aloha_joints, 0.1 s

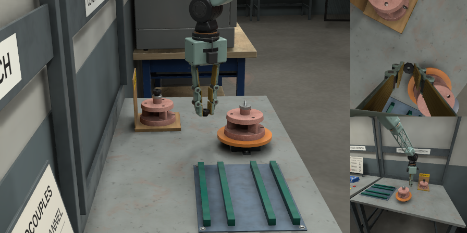R joints 32 59 74 0 46 -142, 844 -499 116, 1 0 -100, -94 -35 -1, 30. Torso joints 280. Base. Camera 943 1118 683, 0 -94 -35, -100 0 -2
[0.551, 1.035, 1.300, 0.007, 0.799, -2.485, 0.17, 0.280, 0.000, 0.000, 0.000]

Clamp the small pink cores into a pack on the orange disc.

[0.557, 0.962, 1.395, 0.005, 0.800, -2.601, 0.11, 0.280, 0.000, 0.000, 0.000]
